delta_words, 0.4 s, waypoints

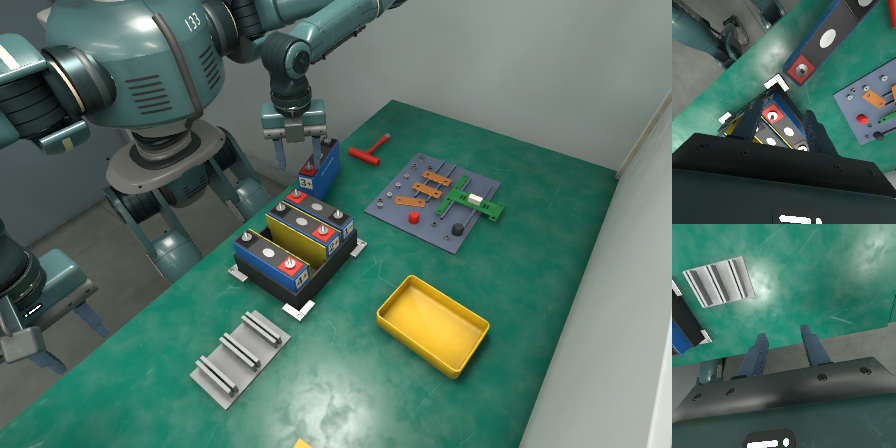R -335 434 210, 0 100 0, -59 0 -81, 46. L -90 470 601, -1 100 -1, 100 1 8, 56. Base. Camera 1425, -3 73 68, 100 4 0

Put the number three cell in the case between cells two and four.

R right 0 tipaway 0 L right 29 down 19 away 100 cw 26
